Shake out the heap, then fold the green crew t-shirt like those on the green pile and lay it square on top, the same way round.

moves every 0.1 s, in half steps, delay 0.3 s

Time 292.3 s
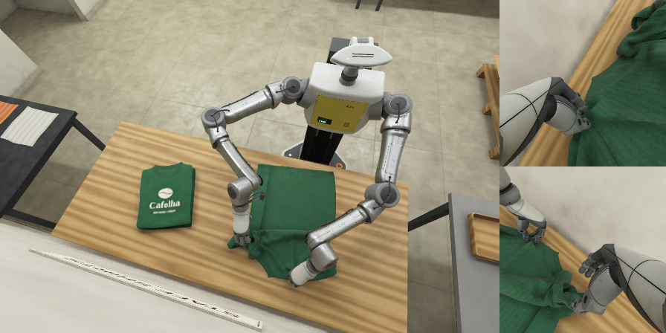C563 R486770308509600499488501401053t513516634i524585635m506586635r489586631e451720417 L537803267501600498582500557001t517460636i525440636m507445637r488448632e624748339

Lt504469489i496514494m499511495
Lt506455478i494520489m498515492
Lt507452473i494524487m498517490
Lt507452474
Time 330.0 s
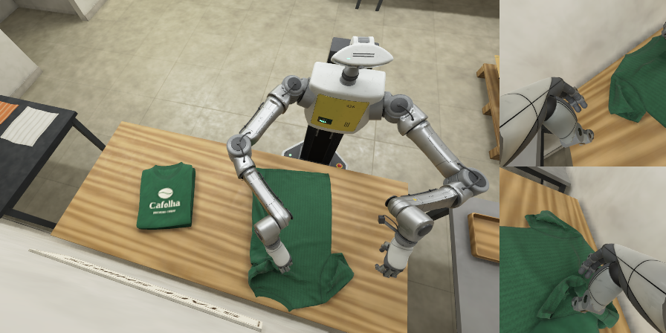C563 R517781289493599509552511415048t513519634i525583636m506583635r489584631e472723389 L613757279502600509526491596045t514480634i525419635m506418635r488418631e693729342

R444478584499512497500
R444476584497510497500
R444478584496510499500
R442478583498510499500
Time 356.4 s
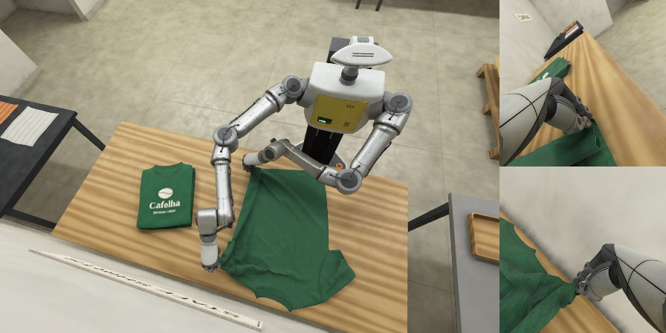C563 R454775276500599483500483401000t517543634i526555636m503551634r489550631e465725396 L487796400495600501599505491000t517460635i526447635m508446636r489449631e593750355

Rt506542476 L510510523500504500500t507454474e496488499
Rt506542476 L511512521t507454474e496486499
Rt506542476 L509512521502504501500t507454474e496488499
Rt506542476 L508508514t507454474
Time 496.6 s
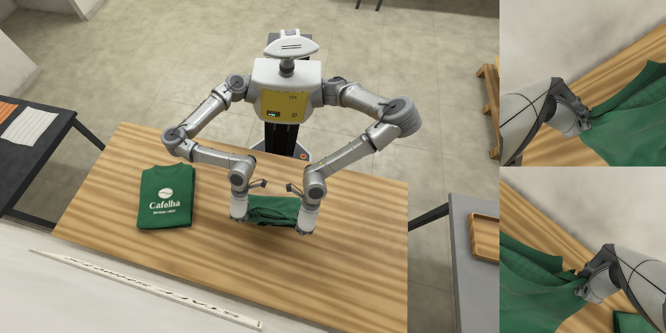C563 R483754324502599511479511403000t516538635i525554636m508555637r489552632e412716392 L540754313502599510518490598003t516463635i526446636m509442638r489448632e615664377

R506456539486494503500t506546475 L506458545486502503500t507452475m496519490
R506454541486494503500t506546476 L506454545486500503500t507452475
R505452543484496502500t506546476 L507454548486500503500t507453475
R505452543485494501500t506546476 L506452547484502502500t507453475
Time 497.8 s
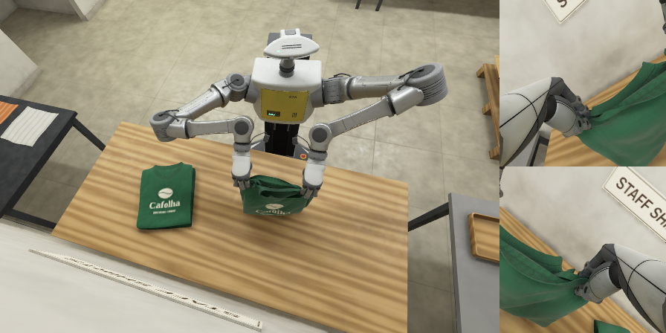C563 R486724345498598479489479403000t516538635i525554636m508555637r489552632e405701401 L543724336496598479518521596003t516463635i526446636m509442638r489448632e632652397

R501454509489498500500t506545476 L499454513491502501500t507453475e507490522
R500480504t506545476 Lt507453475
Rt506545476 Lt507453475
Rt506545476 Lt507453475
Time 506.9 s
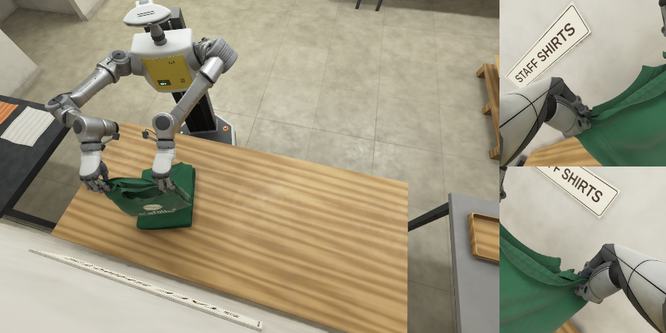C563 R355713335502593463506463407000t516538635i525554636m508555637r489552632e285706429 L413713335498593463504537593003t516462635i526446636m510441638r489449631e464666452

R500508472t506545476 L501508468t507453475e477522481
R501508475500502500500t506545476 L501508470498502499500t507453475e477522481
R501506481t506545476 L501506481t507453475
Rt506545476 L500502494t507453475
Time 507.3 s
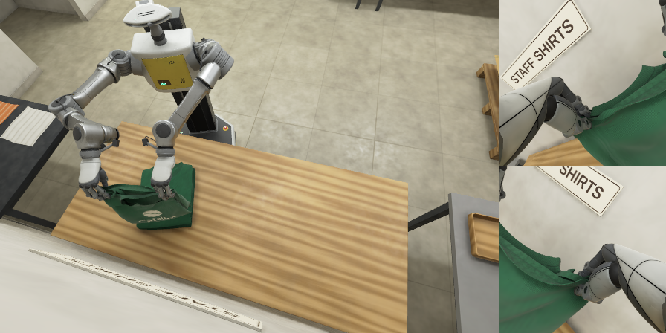C563 R355715328502593463505463407000t516538635i525554636m508555638r489552632e289707427 L413715328498593463505537593003t516462635i526446636m510441638r489449631e459670448

Rt506545476 Lt507453475
Rt506545476 Lt507453475
R499498504498500499500t506545476 L501500503t507453475
Rt506545476 Lt507453475
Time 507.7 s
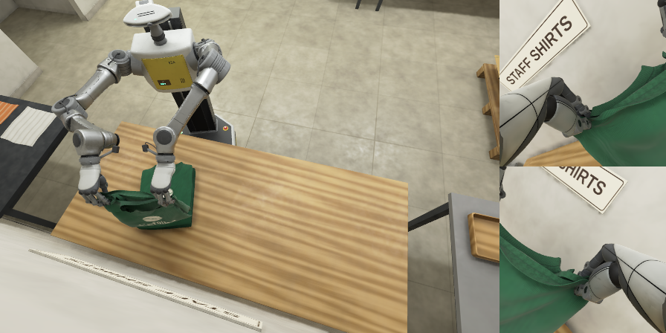C563 R355716325502593463504463407000t516538635i525554636m508555638r489552632e292707426 L413716325498593463506537593003t516462635i526446636m510441638r489449631e458671446

Rt506545476 Lt507453475
Rt506545476 Lt507453475
Rt506545476 Lt507453475
Rt506545476 Lt507453475
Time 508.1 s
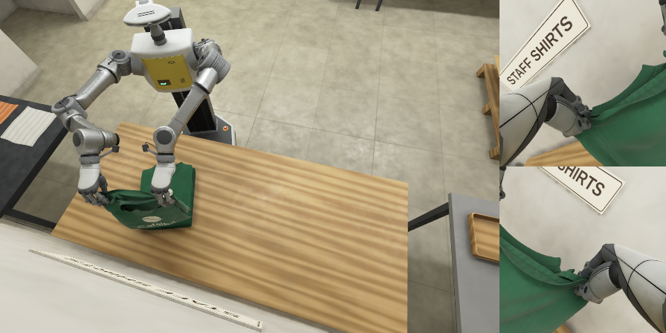C563 R355716325502593463504463407000t516538635i525554636m508555638r489552632e291707426 L413716325498593463506537593003t516462635i526446636m510441638r489449631e458671446

Rt506545476 Lt507453475
Rt506545476 Lt507453475
Rt506545476 Lt507453475
Rt506545476 Lt507453475
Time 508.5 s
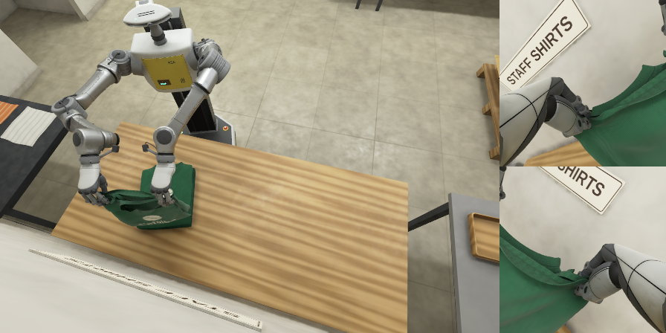C563 R355716325502593463504463407000t516538635i525554636m508555638r489552632e291707426 L413716325498593463506538593003t516462635i526446636m510441639r489449631e458671446

Rt506545476 Lt507453475
Rt506545476 Lt507453475
Rt506545476 Lt507453475
Rt506545476 Lt507453475
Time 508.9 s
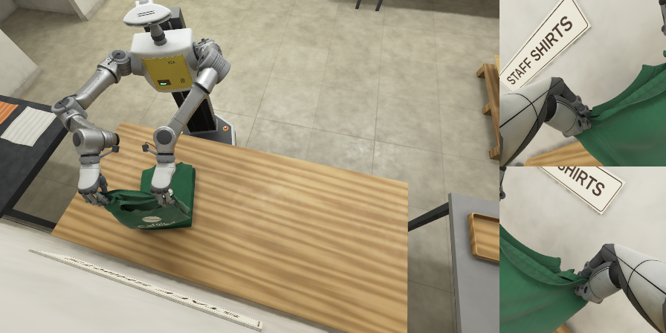C563 R355716325502593463504463407000t516538635i525554636m508555638r489552632e291707426 L413716325498593463506538593003t516462635i526446636m510441639r489449631e458671446

Rt506545476 Lt507453475
R501500503t506545476 Lt507453475
R502512501t506545476 L502514501t507453475
R501530498t506545476 L501530496t507453475
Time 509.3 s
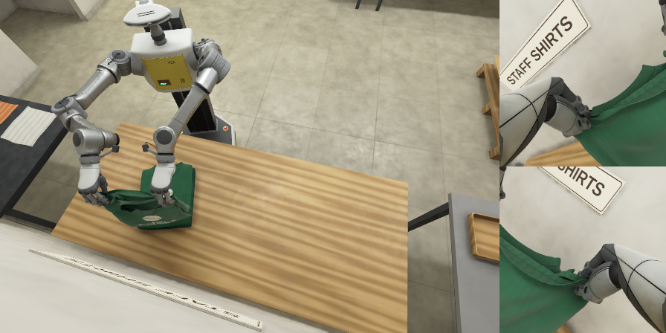C563 R355716325502593463504463407000t516538635i525554636m508555638r489552632e291707426 L413716325498593463506538593003t516462635i526446636m510441639r489449631e458671446

R500542494t506545476 L502544494499500502500t507453475
R500542494497500501500t506545476 L502544494t507453475
R498532510t506545476e486518503 L500536511t507453475
R496526528496498500500t506545476e471514508 L497526531497498501500t507453475
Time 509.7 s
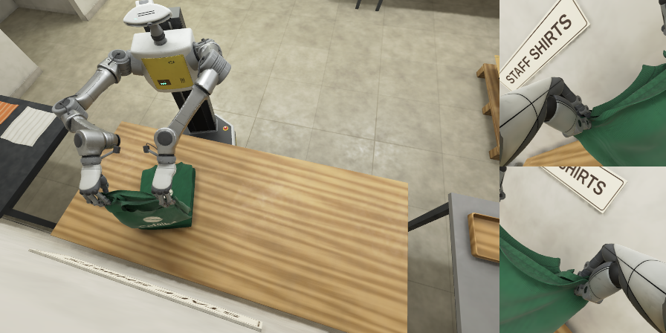C563 R355720324502593463504463407000t516538635i525554636m508555638r489552632e291710426 L413720324498593463506537593003t516462635i526446636m510441639r489449631e458675445

R492520538496496500500t506545476 L495520545496496500500t507453475
R493520540494496498500t506545476 L492520548494498500500t507453475e530498511
R494522538496496499500t506545476 L494522545496498500500t507453475
R493522536496496499500t506545476 L494522545496498500500t507453475
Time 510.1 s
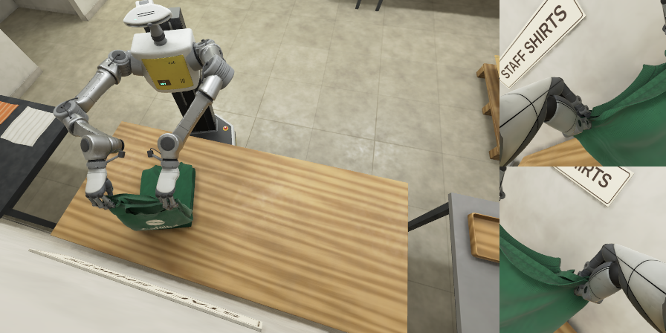C563 R355726327502592460505460408000t516538635i525554636m508555638r489552632e286714428 L413727327498592461504539592003t516462635i526446636m510441639r489449631e464677445

R494524538496496500500t506545476 L493526547496496500500t507453475
R493528540494496500500t506545476 L492528548496496500500t507453475
R493530540494496500500t506545476 L492530548496496500500t507453475
R491532541496496499500t506545476 L492530548496498500500t507453475
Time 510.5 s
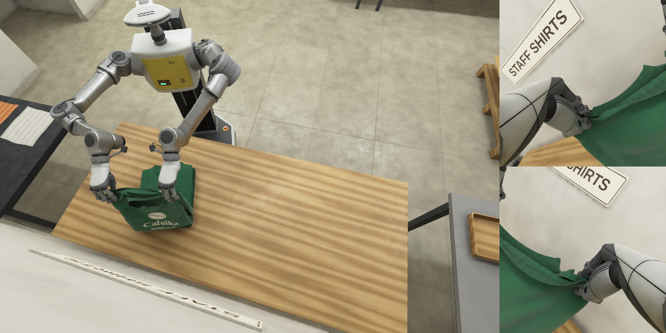C563 R353731334504590457507457410000t516538635i525554636m508555638r489552632e278718431 L411731336499590457502543590003t516462635i526446636m510441639r489449631e470677448

R492532542496496499500t506545476 L492532548494498500500t507453475e516510502
R493530540494496500500t506545476 L492532548494496500500t507453475
R493530540494496500500t506545476e472518517 L492532548496496500500t507454475
R493532540494496500500t506545476 L490532548496496500500t507454475
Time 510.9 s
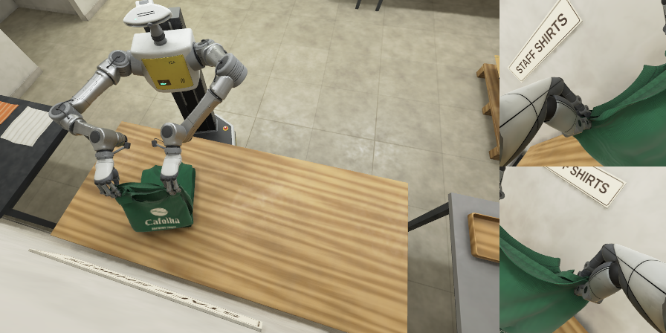C563 R352737342505589454509453412000t516538635i525554636m508555638r489552632e271724434 L410737345499589454500546589003t516462635i526445636m510441639r489449631e475680448

R492534542494496500500t506545476 L492534548494498500500t507454475
R492538542494498498500t506545476 L492536548494498500500t507454475
R491540541494498498500t506545476 L493540547494498500500t507454475e503516493
R492540542494498500500t506545476 L491540546494498500500t507454475
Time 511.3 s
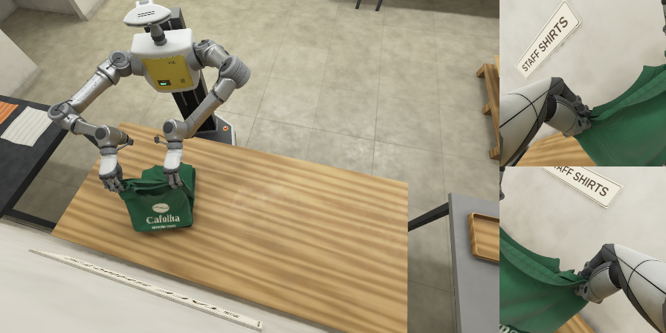C563 R350743350507586449512449415000t516538635i525554636m508555638r489552632e265729438 L408743354501586450497550586003t516462635i526445636m510441639r489449631e478683449

R492540542494498500500t506545476 L490540548494498500500t507454475
R492542542494498500500t506545476 L492542548494496500500t507454475
R492540542494496500500t506545476 L493540547494496500500t507454475
R493538540494496500500t506545476 L492540544494498500500t507454475e492528486
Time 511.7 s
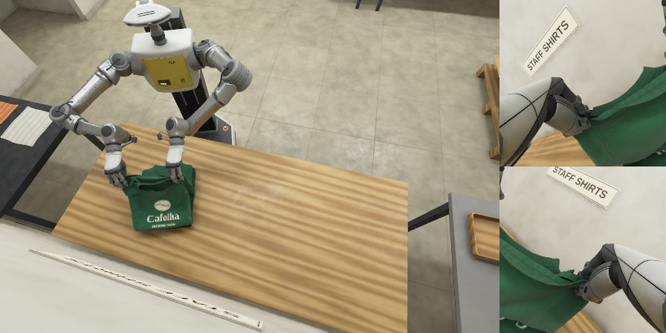C563 R349751358508583446512445417000t516538635i525554636m508555638r489552632e260736443 L406751364502584446496554584003t516462635i526445636m510441639r489449631e479687447

R496526528t506545476 L494526532t507454475e493518491
R499512515498500499500t506545476 L498512516498500499500t507454475e493506495
Rt506545476 Lt507454475
Rt506545476 Lt507454475
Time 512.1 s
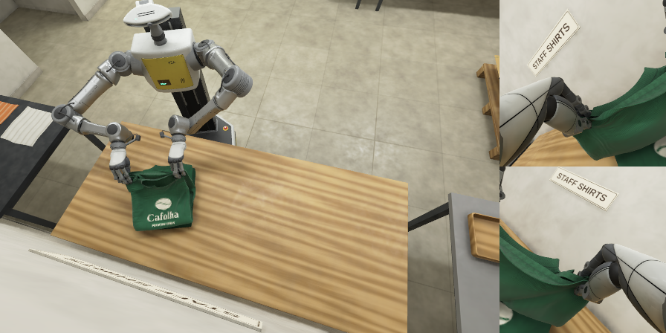C563 R347759366510581442514441420000t517539635i525554636m508555638r489552632e256742448 L405759372503581442495558581003t516462635i526445636m510441639r489449631e478693445

Rt506545476 Lt507454475
Rt506545476 Lt507454475
Rt506545476 Lt507454475
Rt506545476 Lt507454475
Rt506545476 Lt507454475
Rt506545476 Lt507454475
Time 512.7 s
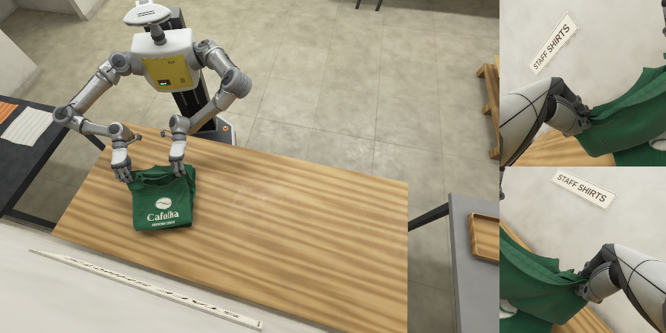C563 R347759366510581442514441420000t517539635i525554636m508555638r489552632e256742448 L405759373503581441495559581003t516462635i526445636m510441639r489449631e477693445

Rt506545476 Lt507454475
Rt506545476 Lt507454475
Rt506545476 Lt507454475
Rt506545476 Lt507454475
Rt506545476 Lt507454475
Rt506545476 Lt507454475
Rt506545476 Lt507454475
R499502502t506545476 L501502503t507454475
R497514514498500499500t506545476 L499512515498498499500t507454475
R496526528496498499500t506545476e487516517 L497526531494498498500t507454475
R494534538494498498500t506545476e485524522 L493536540494498500500t507454475
R492534538494498500500t506545476e484526524 L493536540494498500500t507454475
R494538538494500500500t506545476e486532525 L494536538494498500500t507454475
R494536538494500500500t506545476 L493536540494498498500t507454475
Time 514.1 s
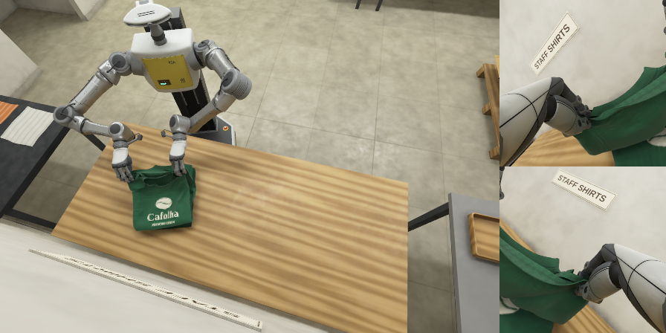C563 R346763370511580440514439422000t517539635i525554636m508555638r489552632e254745451 L404762377504580440495560579003t516462635i526445636m510441639r489449631e476696443

R495536536494498498500t506545476 L495536541494498498500t507454475
R495534536494498498500t506545476 L495536541494498500500t507454475e480536486
R493536536494498498500t506545476 L496536539494498500500t507454475
R492536538t506545476 L496538539494500500500t507454476
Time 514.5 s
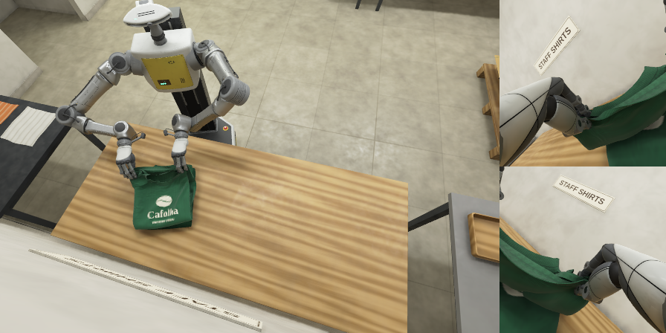C563 R345770377511577437514436424000t517539635i525555636m508556638r489552632e251752456 L403770385505577437494564577003t516462635i526445636m510441639r489449631e474703440

R494538538496500500500t506545476 L496538539494500498500t507454476
R496538539494500500500t506545476e493524525 L496538539496498499500t507454476
R495538536t506545476e490522526 L494538538496498500500t507454476
R493536536496498499500t506545476e489520528 L494538538496500500500t507454475e488554493
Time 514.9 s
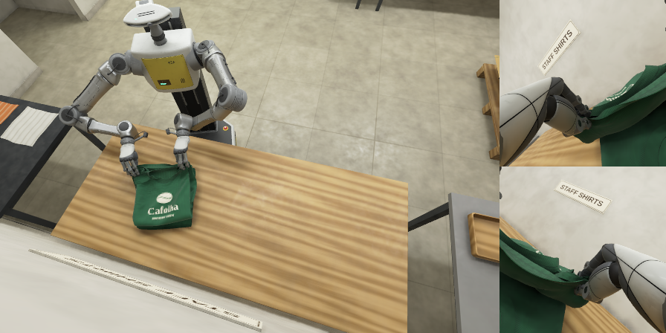C563 R343777384513575435514433427000t517539635i525555636m508556638r489552632e249758462 L402777392506574433494567574003t516461635i526445636m510441639r489449631e471712437

R495530530t506545476e495514518 L497530531496500499500t507454475e496554499
R498522523497500501500t506545476e496516516 L498520523t507454475e504544501
R498514516t506545476e497512514 L500514517t507454475e505536504
R497512518498500499500t506545476e497510514 L500514517497500501500t507454475e507536505
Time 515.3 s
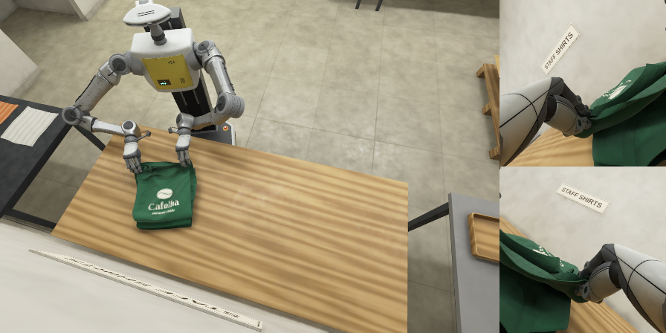C563 R342784391514572432514431429000t517539635i525555636m508556638r489552632e247762467 L401784400506572431494569572003t517461635i526445636m510441639r489449631e468722436

R497512518t506545476 L499514519t507454475e507534505
R498514516t506545476 L498514516t507454475e507532505
R498510510t506545476 L499510513t507454475e505522504
Rt506545476 Lt507454475
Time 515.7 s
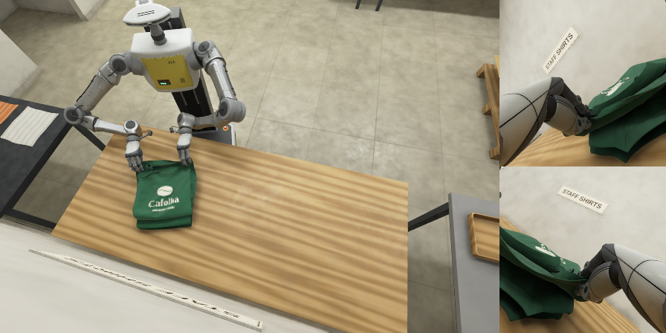C563 R342787395514571431513430430000t517539635i525555636m508556638r489552632e246765470 L400787403507571430493570571003t517461635i526445636m510440639r489449631e469729437

Rt506545476 Lt507454475
Rt506545476 L499500502t507454475
Rt506545476 Lt507454475
Rt506545476 Lt507454475
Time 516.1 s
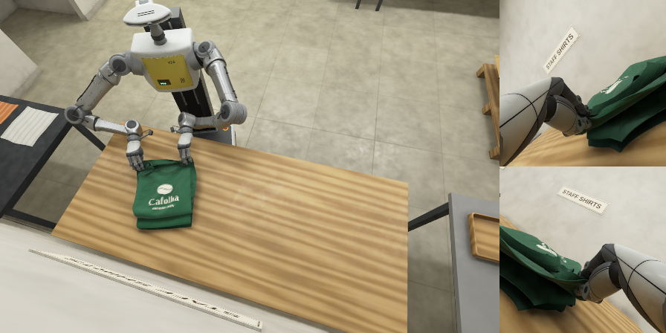C563 R341789396514571431513430430000t517539635i525555636m508556638r489552632e246765471 L400789405507571430493570571003t517461635i526445636m510440639r489449631e470732437

Rt506545476 Lt507454475
Rt506545476 Lt507454475
Rt506545476 Lt507454475
Rt506545476 Lt507454475
Rt506545476 Lt507454475
R499498502t506545476 L502500501t507454475
R503482486t506545476 L502484484t507454475
R506462468502500501500t506545476 L503462465504500500500t507454475
R507448453506500502500t506545476 L506448451506500500500t507454475e524438505
R506444451506500502500t506545476 L507444449506502500500t507454475e525432507
R506444451506500502500t506545476 L507444449506502502500t507454475e522434510
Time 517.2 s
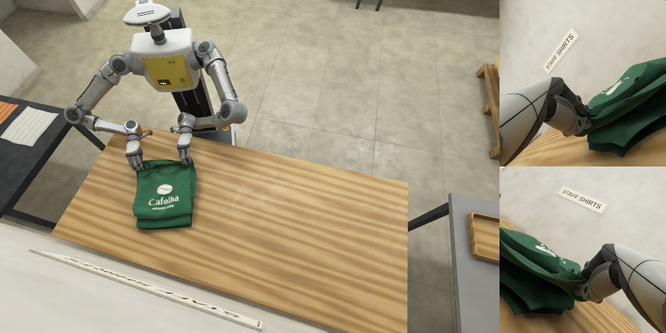C563 R342785393514571431513430430000t517539635i525555636m508556638r489552632e247763468 L400785401507572431494570571003t517461635i526445636m510441639r489449631e471729438

R506444451506500502500t506545476 L507444449506502502500t507454475
R507446453506502502500t506545476e512454462 L506446451506502500500t507454475
R508444456506502500500t506545476 L506446451506502500500t507454475
R508446458508502501500t506545476 L508446452506502500500t507454475
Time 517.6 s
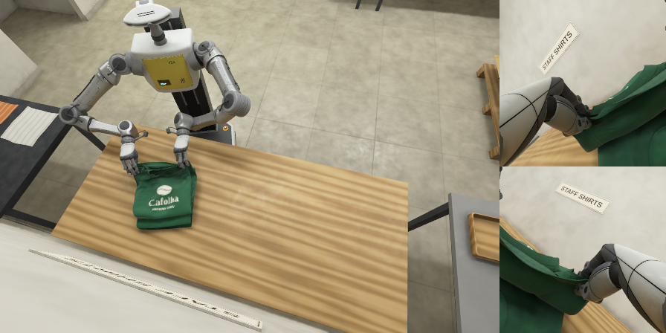C563 R343774383513575435514434426000t517539635i525555636m508556638r489552632e248755460 L401774390505575434494566575003t517461635i526445636m510441639r489449631e476715440

R508448456508502501500t506545476 L508448452508502501500t507454475
R508446456507504503500t506545476 L509446450508502501500t507454475e513450516
R508446456507504503500t506545476 L506446451508504501500t507454475e507448516
R508446456508502501500t506545476 L508446452508504501500t507454475
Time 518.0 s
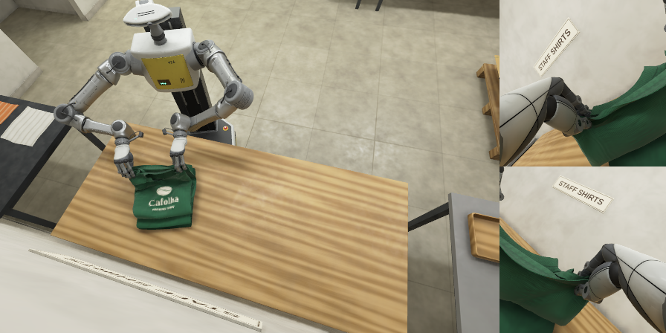C563 R344763373511579439514438423000t517539635i525555636m508556638r489552632e252746453 L403764380505579439495562579003t517461635i526445636m510441639r489449631e480705442

R508446456508502501500t506545476e520454471 L508446452508502501500t507454475
R508446458506502500500t506545476e524452471 L508446452506502500500t507454475
R508446458506504500500t506545476 L508448452506504500500t507454475
R508448458508504501500t506545476 L509446450508504501500t507454475
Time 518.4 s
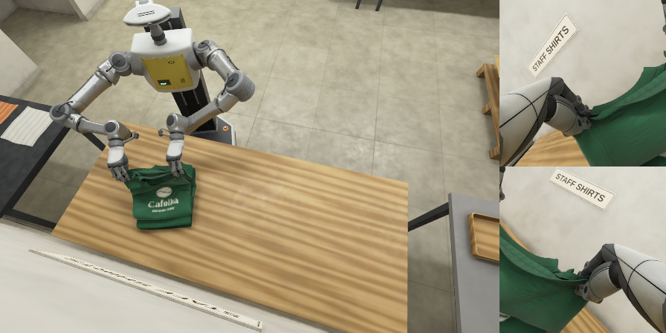C563 R346753364509582444513443419000t517539635i525555636m508556638r489552632e256736446 L404753369503583444496556582003t516461635i526445636m510441639r489449631e481695445

R508446458507504503500t506545476 L509446450508504501500t507454475e495468509
R508446458507504503500t506545476 L509446450506504500500t507454475e489466506
R509446459506504500500t506545476 L509448450506504500500t507454475
R509446459506504500500t506545476 L509448450508504501500t507454475
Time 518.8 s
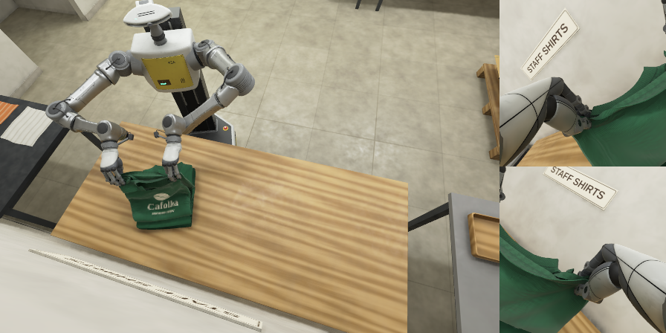C563 R347742354507586449511448415000t517539635i525555636m508556638r489552632e262727441 L406742359502586449498551586003t516462635i526445636m510441639r489449631e480689447

R508448458508504501500t506545476 L509448450508504501500t507454475
R508450456508504501500t506545476 L510450450506504500500t507454475
R509456454506504500500t506545476 L511456449506502500500t507454475e470478495
R512460453506502500500t506545476 L509460448506502500500t507454475e464480493
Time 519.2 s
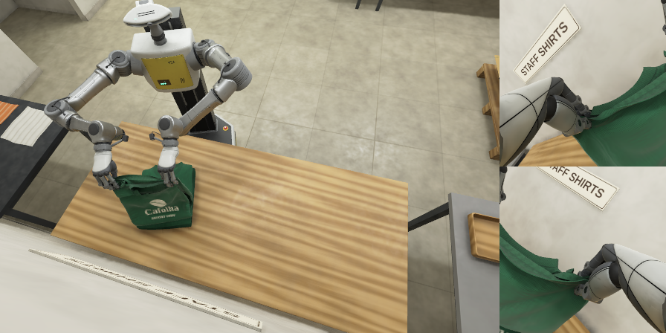C563 R349731345505589454509454412000t517539635i525555636m508556638r489552632e269719436 L407731348500589454500546589003t516462635i526445636m510441639r489449631e477683448

R509460454506502500500t506545476 L509460448507504498500t507454475e461482491
R509458454506504500500t506545476 L509460448507504498500t507454475e457488488
R511460455506504502500t506545476 L510458446506502500500t507454475e452492486
R509472459504504501500t506545476 L508472452504502500500t507454475e455502483
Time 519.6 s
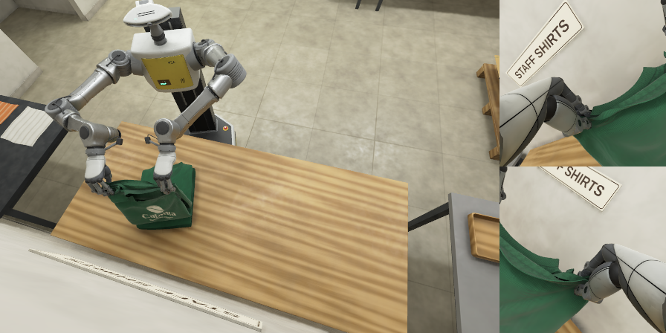C563 R351723336504591459508459409000t517539635i525555636m508555638r489552632e278713431 L409723337499591459502541591003t516462635i526445636m510441639r489449631e471678447

R505486464t506545476 L507488460t507453475e464510482
R504496467t506545476 L507498464t507453475e470516482
R505498470t506545476 L507500466498500499500t507453475e470520482
R505498470498502499500t506545476 L507500466498502499500t507453475e469522482
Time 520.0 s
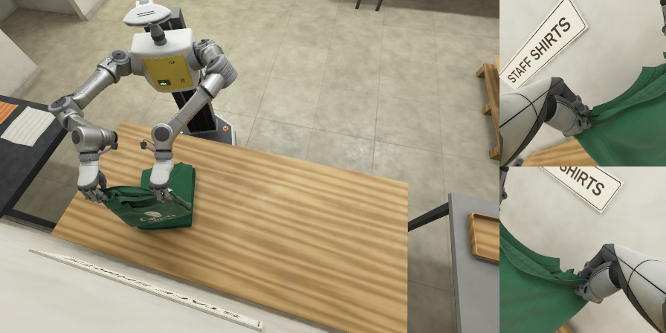C563 R353717327502593463506463407000t517539635i525555636m508555638r489552632e288708427 L411717327498593463504537593003t516462635i526445636m510441639r489449631e462678444

R505498470t506545476 L507500466t507453475e467522481
R503498480t506545476 L502498477t507453475
R501500492t506545476 L501498492t507453475
R499500502t506545476 Lt507453475
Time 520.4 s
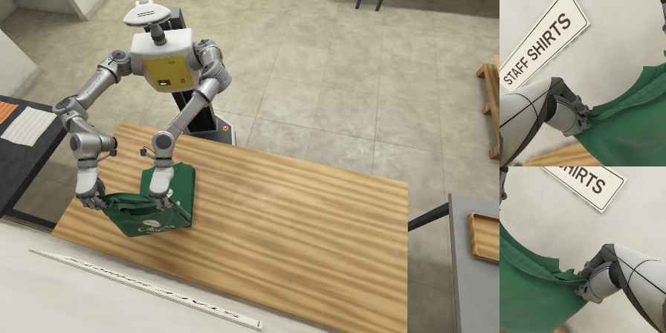C563 R354717320502593462505462407000t517539635i525555636m508555638r489552632e294707426 L412717319498593463505537593003t516462635i526445636m510441639r489449631e456681441

Rt506545476 Lt507453475
Rt506545476 Lt507453475
Rt506545476 Lt507453475
Rt506545476 Lt507453475
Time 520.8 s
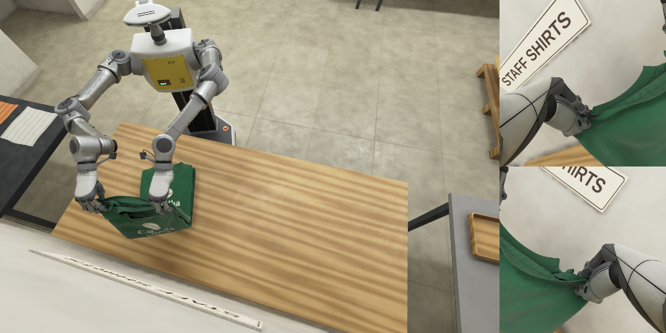C563 R354717318502592462505462408000t517539635i525555636m508555638r489552632e295707425 L412717318498593462505538593003t516462635i526445636m510441639r489449631e455682440

Rt506545476 Lt507453475
Rt506545476 Lt507453475
R499502502t506545476 L500504504t507453475
R500516500502502501500t506545476 L501516503t507453475
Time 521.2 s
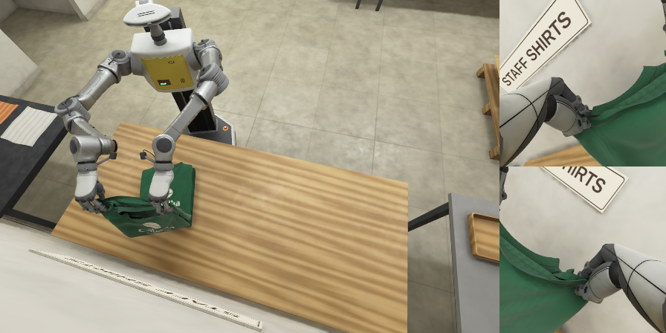C563 R354717318502592462505462408000t517539635i525555636m508555638r489552632e295707425 L412717317498593462505538592003t516462635i526445636m510441639r489449631e455682440

R498530499t506545476 L500530500t507453475
R499538497t506545476 L500538500t507453475
R497538501t506545476 L499538504499502502500t507453475
R497532518498500499500t506545476e476516506 L498530521497500501500t507453475
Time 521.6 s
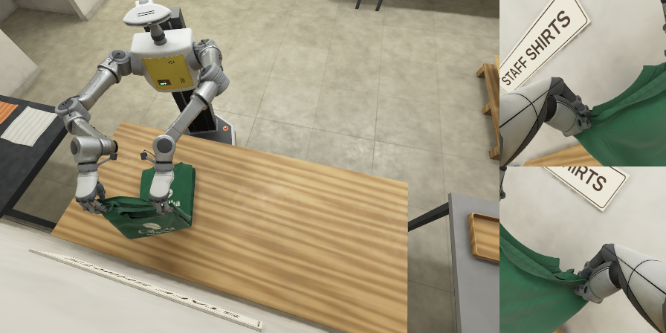C563 R354720318502593463504463407000t517539635i525555636m508555638r489552632e295709425 L412720317498593462505538592003t516462635i526445636m510441639r489449631e456684440

R496524533496498500500t506545476 L496526537497498501500t507453475
R493520540496496500500t506545476 L495522547496498500500t507453475e536496512
R493522540496496500500t506545476 L493524547496498500500t507453475e534498513
R494524538496496499500t506545476 L494524545496496500500t507453475
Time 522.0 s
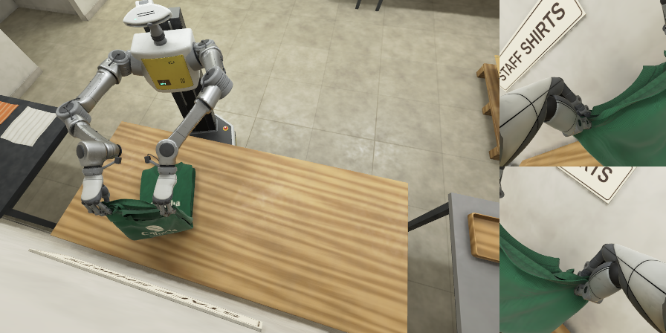C563 R353726320502592461505461408000t517539635i525555636m508555638r489552632e291713426 L412727320498592461505539592003t516462635i526445636m510441639r489449631e461686440

R494526538496496499500t506545476 L493526547496496500500t507453475
R492532544494496498500t506545476 L492532555496496500500t507453475
R491538550494496500500t506545476 L492540561494496500500t507453475
R490544554494496500500t506545476 L491546563493496502500t507453475e532520506
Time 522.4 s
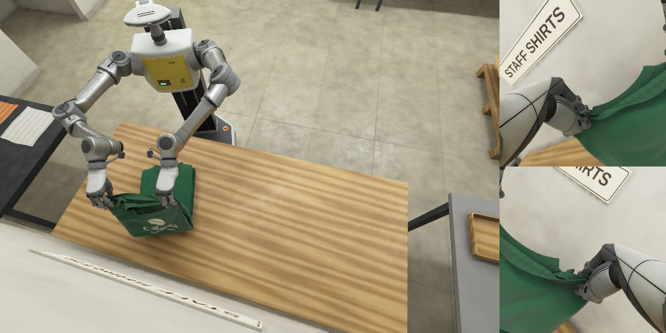C563 R352731328503591458507458409000t517539635i525555636m508556638r489552632e282717429 L410731329499590457502543590003t516462635i526445636m510441639r489449631e468686443

R490546554494494500500t506545476 L489546562493496502500t507453475
R488546553492494499500t506545476 L491548563494496500500t507453475
R491546552492496499500t506545476e460530525 L489546562494496500500t507454475
R491548552492496499500t506545476e465532525 L490550560492496499500t507454475
